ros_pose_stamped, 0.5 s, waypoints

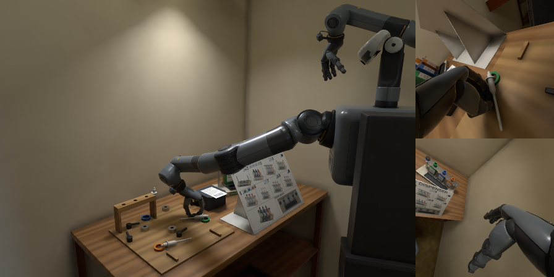R 387 117 641, -7 -39 -92, 89 39 -23, 96, tips 17 -13 122, 29 106 123, 6 107 125, -18 107 121. L 150 678 28, 0 0 -100, -52 86 0, 22, tips 17 -29 123, 25 -68 124, 6 -67 124, -13 -40 63. Base. Camera -967 267 653, 93 29 -23, 29 -96 -1
right_pose: {position: {x: 0.3867, y: 0.1167, z: 0.6405}, orientation: {x: 0.519, y: 0.830, z: -0.188, w: 0.078}}
right_gripper: {position: 0.0960}
right_thumb: {thumb_x: 0.0168, thumb_y: -0.0128, thumb_z: 0.1219}
right_index: {index_x: 0.0291, index_y: 0.1060, index_z: 0.1235}
right_middle: {middle_x: 0.0056, middle_y: 0.1070, middle_z: 0.1246}
right_ring: {ring_x: -0.0180, ring_y: 0.1068, ring_z: 0.1211}
left_pose: {position: {x: 0.1496, y: 0.6778, z: 0.0278}, orientation: {x: 0.268, y: -0.963, z: 0.002, w: 0.000}}
left_gripper: {position: 0.0223}
left_thumb: {thumb_x: 0.0169, thumb_y: -0.0292, thumb_z: 0.1228}
left_index: {index_x: 0.0255, index_y: -0.0684, index_z: 0.1243}
left_middle: {middle_x: 0.0056, middle_y: -0.0675, middle_z: 0.1239}
left_ring: {ring_x: -0.0132, ring_y: -0.0403, ring_z: 0.0629}
base: {forward: 0.0000, left: 0.0000, turn_left: 0.000}

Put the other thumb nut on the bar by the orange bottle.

right_pose: {position: {x: 0.3868, y: 0.1168, z: 0.6406}, orientation: {x: 0.519, y: 0.830, z: -0.188, w: 0.078}}
right_thumb: {thumb_x: 0.0168, thumb_y: -0.0127, thumb_z: 0.1219}
right_index: {index_x: 0.0291, index_y: 0.1059, index_z: 0.1235}
left_pose: {position: {x: 0.1498, y: 0.6776, z: 0.0417}, orientation: {x: 0.281, y: -0.960, z: 0.002, w: 0.000}}
left_gripper: {position: 0.0071}
left_thumb: {thumb_x: 0.0181, thumb_y: -0.0391, thumb_z: 0.1202}
left_index: {index_x: 0.0245, index_y: -0.0615, index_z: 0.1228}
left_middle: {middle_x: 0.0056, middle_y: -0.0619, middle_z: 0.1219}
left_ring: {ring_x: -0.0132, ring_y: -0.0413, ring_z: 0.0574}
